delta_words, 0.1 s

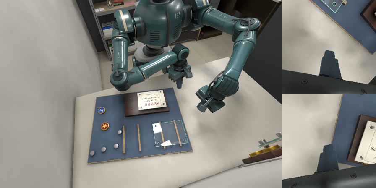R 171 578 461, 10 98 -17, -86 0 -51, 0. L 250 577 324, -10 98 17, -50 -20 84, 0. Base. Camera 685, -7 81 59, 100 8 0

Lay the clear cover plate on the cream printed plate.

R left 3 down 1 near 4 cw 1 L left 1 down 1 near 2 tipnear 1 cw 1
